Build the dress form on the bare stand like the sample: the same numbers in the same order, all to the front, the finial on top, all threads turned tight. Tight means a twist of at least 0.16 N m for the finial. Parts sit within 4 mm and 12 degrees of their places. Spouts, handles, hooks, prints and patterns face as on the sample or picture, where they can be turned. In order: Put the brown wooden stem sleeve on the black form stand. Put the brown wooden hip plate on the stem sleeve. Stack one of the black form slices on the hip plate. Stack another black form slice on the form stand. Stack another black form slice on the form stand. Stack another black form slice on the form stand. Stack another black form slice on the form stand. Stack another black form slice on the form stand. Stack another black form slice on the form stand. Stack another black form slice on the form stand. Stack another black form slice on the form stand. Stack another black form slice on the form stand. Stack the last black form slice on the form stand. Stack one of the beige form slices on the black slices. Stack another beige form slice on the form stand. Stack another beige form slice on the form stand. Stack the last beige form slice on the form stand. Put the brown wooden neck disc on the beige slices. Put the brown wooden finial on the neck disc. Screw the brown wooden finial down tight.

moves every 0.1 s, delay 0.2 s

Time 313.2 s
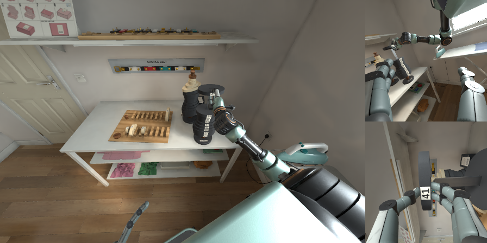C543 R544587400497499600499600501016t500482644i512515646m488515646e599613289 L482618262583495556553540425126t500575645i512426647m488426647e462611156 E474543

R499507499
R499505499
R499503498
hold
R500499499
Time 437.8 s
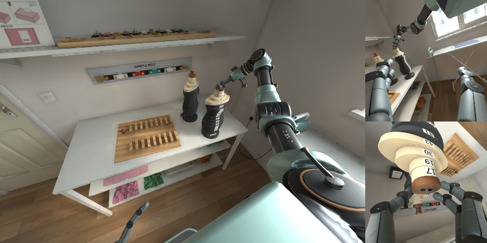C543 R562588428442575533439487421044t500467645i512535647m488521644e581570335 L482618262583495556553540425126t500575645i512426647m488426647e462611155 E474543

Rt500506499i500490498
Rt500501500i500499500
Rt500498500i500502500m500502500
Rt500497500i500503500m500503500
Rt500496500i500503500m500505500
R501497498t500492500i500507500m500513501
R506492495t500494500i500506500m500516502
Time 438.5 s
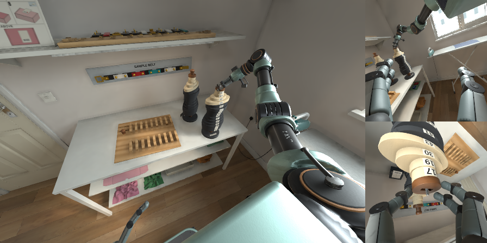C543 R562589428442575533439487421049t500464645i512538647m488523644e581570334 L482618262583495556553540425126t500575645i512426647m488426647e462611155 E474543

R513485490i500502500m500514502
R522476485m500509501
R525471482
R519467481501498499500
R505470482501496498500
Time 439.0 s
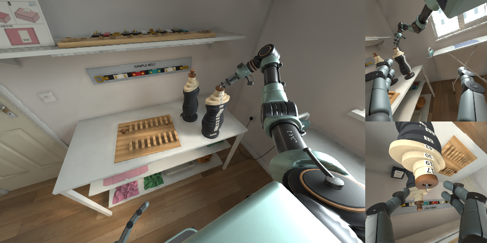C543 R569582424442575533439487422066t500458645i512542647m488540646e585569333 L482618262583495556553540425126t500575645i512426647m488426647e462611155 E474543

R480480486501493497500
R459491490501491496500
R447500492501491495500
R447503491501492496500
R449506488501493497500
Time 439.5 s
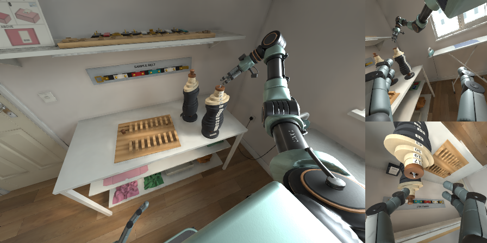C543 R561572417443577528447492415067t500458645i512542647m488541646e585568333 L482618262583495556553540425126t500575645i512426647m488426647e462611156 E474543

R452509486501493497500
R453512484500494497500
R454515483499496498500
R455520482498497498500
R457524481497498498500
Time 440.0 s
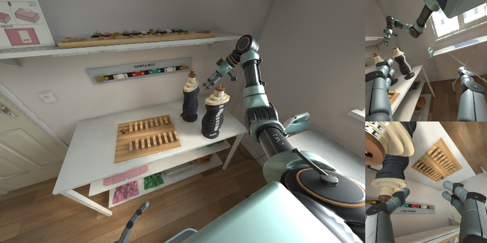C543 R535577411445580522457496410067t500458645i512542647m488541646e574577335 L482618262583495556553540425126t500575645i512426647m488426647e462611156 E474543

R463529480496501499500
R468534479495503499500
R477539480493506498500
R484542482492508498500
R493542486492510498500
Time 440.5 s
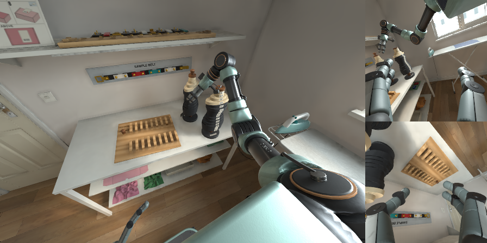C543 R516593401448584517456491411067t500458645i512542647m488541646e565591331 L482618262583495556553540425126t500575645i512426647m488426647e463611155 E474543

R500539490492510498500
R504532493493509498500
R505522495496506498500
R503511497498503499500
hold
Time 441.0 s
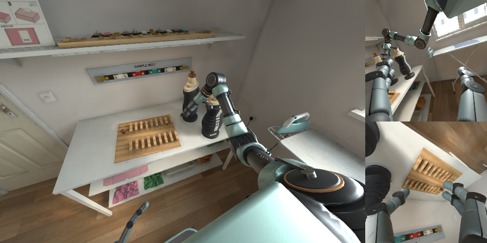C543 R514613396454587514441481421067t500458645i512542647m488541646e564603324 L482618262583495556553540425126t500575645i512426647m488426647e462611155 E474543

hold
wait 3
R501499499
hold
hold
hold
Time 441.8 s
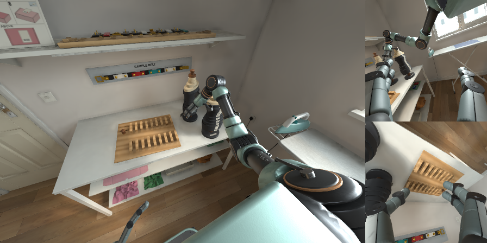C543 R514615396454588514440481423067t500458645i512542647m488541646e565604323 L482618262583495556553540425126t500575645i512426647m488426647e462611156 E474543

B502501503
B507502511
B515505522
B524508534
B531511545
B538513555
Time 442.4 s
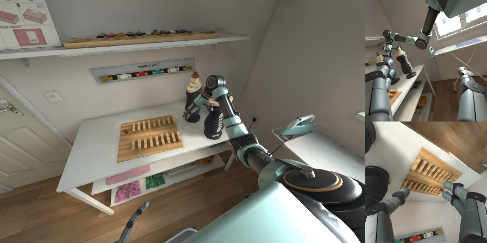C543 R514615396454588514440481422067t500458645i512542647m488541646e564604324 L482618262583495556553540425126t500575645i512426647m488426647e461611157 E474543

B543516563
B548518571
B550519575
B552520579
B553521579
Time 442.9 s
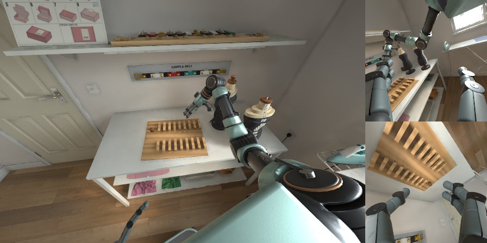C543 R514616396454588513440480423067t500458645i512542647m488541646e564604323 L482618262583495556553540425126t500575645i512426647m488426647e462611155 E474543

B552521578
B551520576
B547518571
B543516566
B538514558
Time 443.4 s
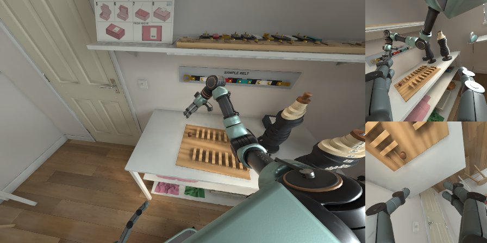C543 R514616395454588513440480423067t500458645i512542647m488541646e560604326 L482618262583495556553540425126t500575645i512426647m488426647e462611155 E474543

B532511548
B525509537
B517506526
B509503514
hold
